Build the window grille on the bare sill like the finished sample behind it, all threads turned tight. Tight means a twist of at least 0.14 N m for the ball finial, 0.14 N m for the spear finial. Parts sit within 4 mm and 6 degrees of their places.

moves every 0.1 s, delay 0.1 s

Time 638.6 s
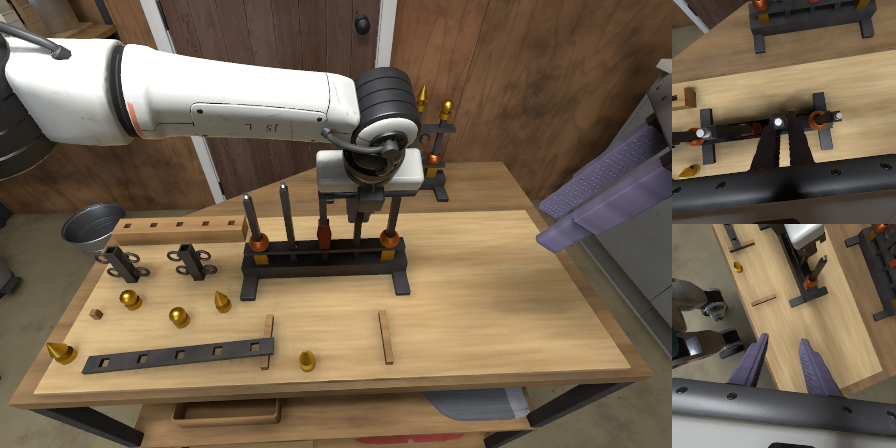C546 R557564310470594515546500589048e632524253 L508596347498591542600500505012e438523298 E497546

L500504500
L500502500
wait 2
L500501500500500500512
hold
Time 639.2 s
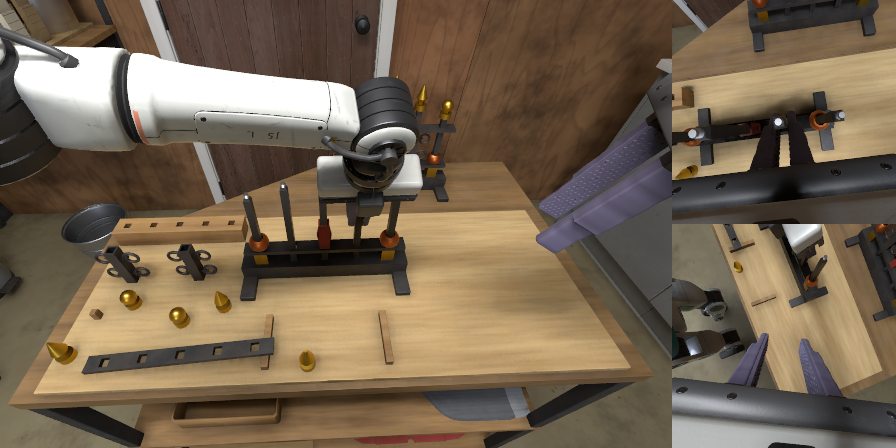C546 R557564310470594515546500589048e632524253 L508598347498591542600500504012e438523298 E497546

hold
hold
L500493496
L501480490
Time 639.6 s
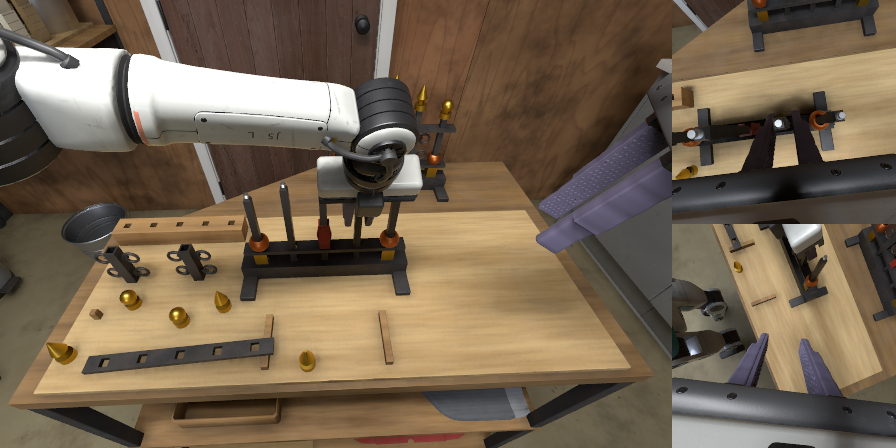C546 R557564310470594515546500589048e632524253 L508598347498591542600500504024e438524298 E497546

L498469485500501500521
R500500500 L494466480500503501500
L484473476498508502500
L471484473497513503500
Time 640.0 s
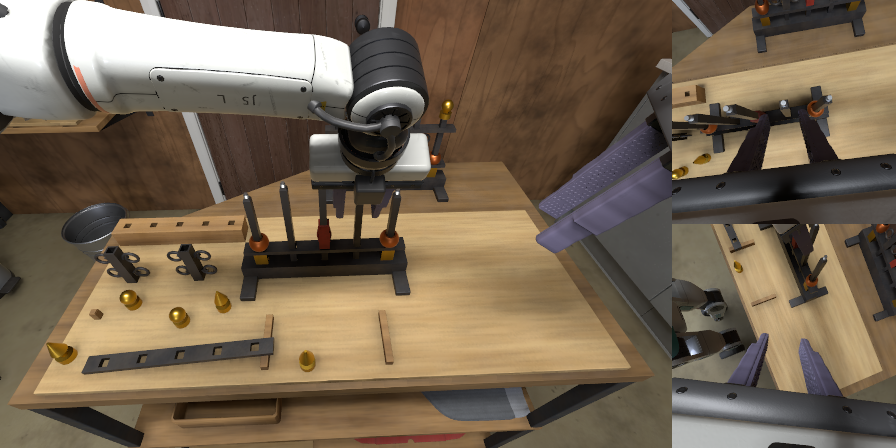C546 R557564310470594515546500589048e632524253 L506586339499591542600501501045e435517296 E497546

L460493471496517503500
L456499472495518504500
L454501475494519505500e449500482
L452501480494519505500e449502478
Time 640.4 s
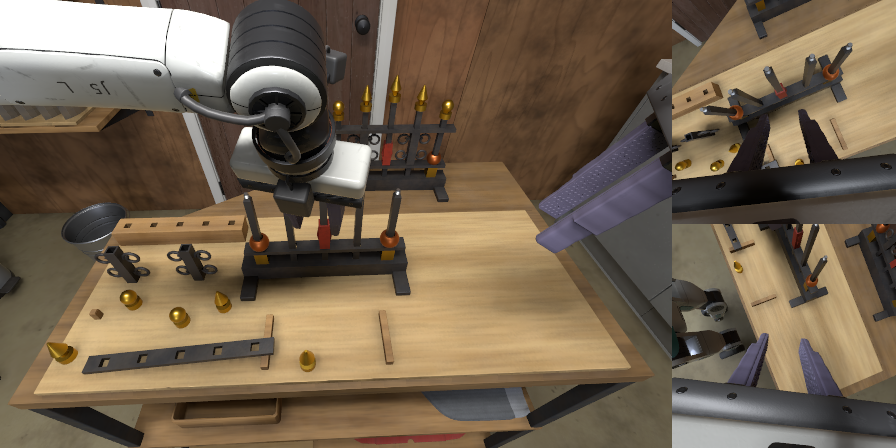C546 R557564310470594515546500589048e632524253 L487582326505593535596506472045e410514290 E497546

L450501486495519504500e448506474
L448501491495519504500
L447502495495519505500
L448502497495519505500
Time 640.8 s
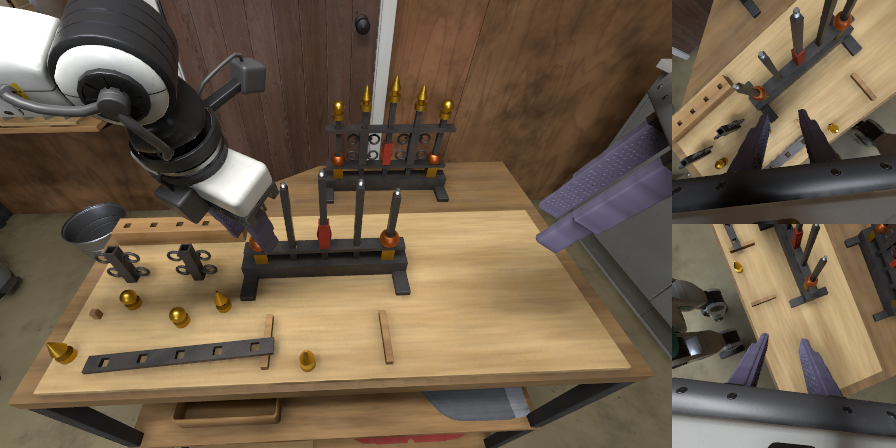C546 R557563310470594515546500589048e632524253 L468583322508596528585508449045e393516281 E497546

L448501499495519505500
L448500500495519505500
L448502501495519504500
L448505503495519504500e482507476
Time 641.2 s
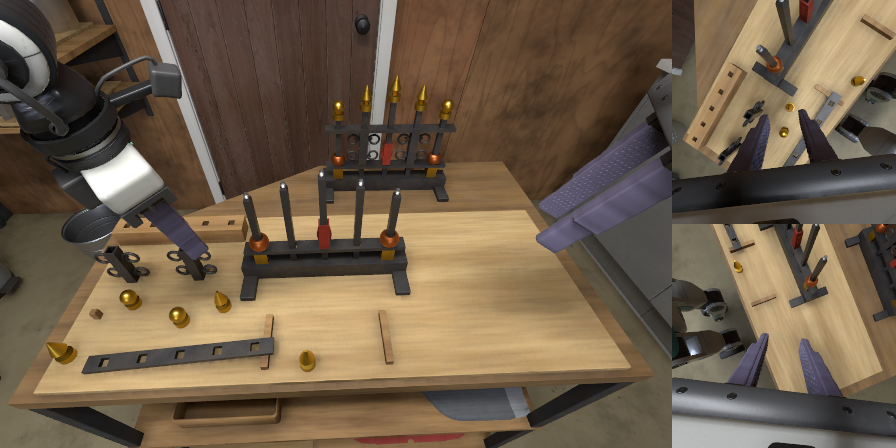C546 R557564310470594515546500589048e632524253 L445583321509598519567508426045e378522268 E497546

L449509507496520505500
L451512511496520505500
L453517515495520505500
L456521519496519505500
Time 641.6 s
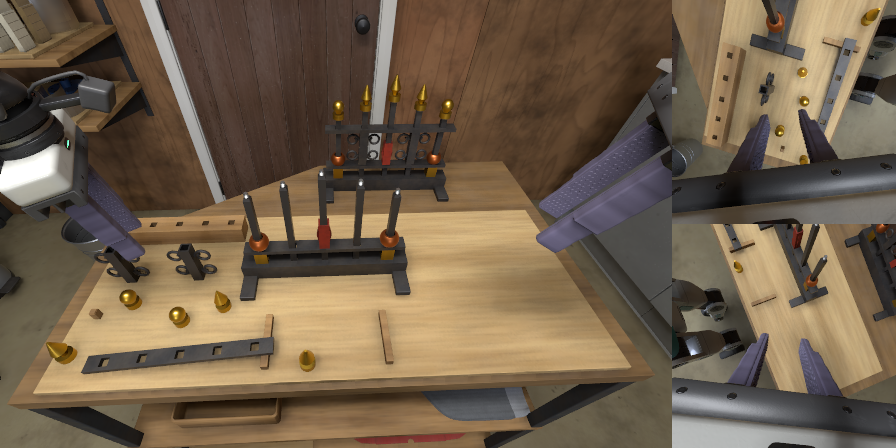C546 R557563310470594515546500589048e632523253 L423587325508599510542506410045e372526259 E497546

L459523521496519505500
L460524523496519505500
L465522521497517504500
L472518517498514503500
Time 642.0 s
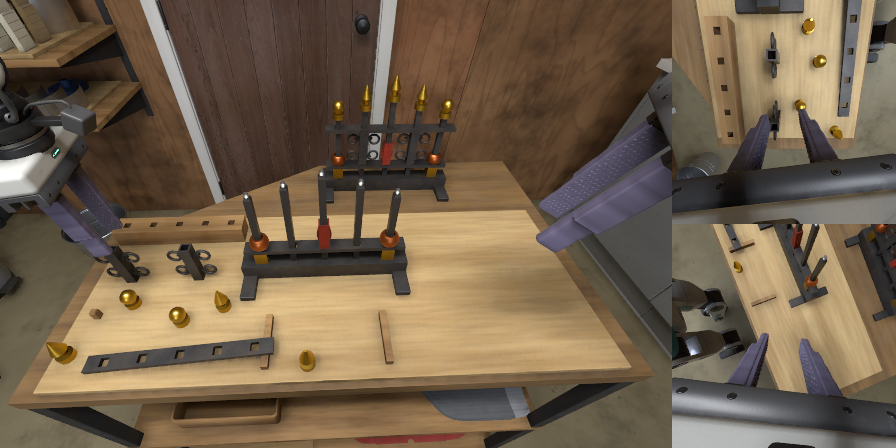C546 R557563310470594515546500589048e632523253 L405597334503600501515501401045e374530263 E497546

L482511511499509503500
L492505505500504502500
hold
hold
